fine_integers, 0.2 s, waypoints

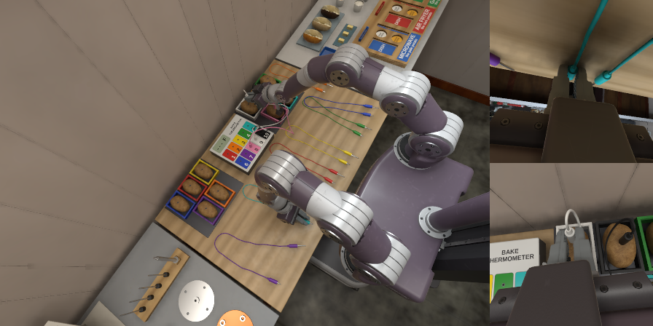R 697 -179 109, 78 1 -63, 4 -100 3, 12. L 252 142 18, -63 -9 -77, 14 -99 0, 12. Base. Camera 247 344 1017, 30 -26 -92, -83 -54 -12
69660,-17875,10890,28258,758,13442,1156,25215,14178,1820,29080,2043,-10478,1157,0,0,0

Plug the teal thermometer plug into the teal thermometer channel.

69712,-17858,10358,28249,764,13470,0,25137,14202,1660,29116,2048,-10462,0,-17,-3,0
